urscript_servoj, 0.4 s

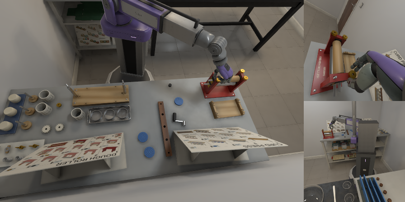R joints -61 94 168 4 -57 -8, 391 678 1036, 0 0 -100, 38 93 0, 28, tips 15 26 122, 24 69 123, 6 69 123, -8 32 78, -18 32 70. Torso joints 696. Base. Camera 933 317 1705, -44 -1 -90, -16 98 7
servoj([-1.0683, 1.6358, 0.168, 0.0781, -0.9923, -0.1356])
rq_move(178)
set_thumb([0.015, 0.026, 0.122])
set_index([0.024, 0.069, 0.123])
set_middle([0.006, 0.069, 0.123])
set_ring([-0.008, 0.032, 0.078])
set_little([-0.018, 0.032, 0.070])
set_torso([0.696])
set_base([0.000, 0.000, 0.0000])

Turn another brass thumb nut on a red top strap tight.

servoj([-1.0684, 1.6357, 0.169, 0.0783, -0.9929, -0.1346])
rq_move(201)
set_index([0.024, 0.059, 0.122])
set_middle([0.006, 0.060, 0.123])
set_little([-0.018, 0.033, 0.070])
